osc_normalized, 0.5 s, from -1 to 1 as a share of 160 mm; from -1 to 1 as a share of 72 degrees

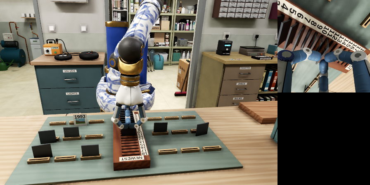R 535 1 74, 6 -3 -100, 100 -1 6, 7, tips 0 -14 132, 9 5 132, -9 5 132. Base. Camera 1072 -52 414, -92 15 -37, 15 99 2

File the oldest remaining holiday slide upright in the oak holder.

[0.052, -0.306, 0.065, 0.008, 0.004, 0.029, 0.62, 0.000, -0.030, 0.004, 0.039, 0.022, 0.004, -0.039, 0.024, 0.001, 0.000, 0.000, 0.000]
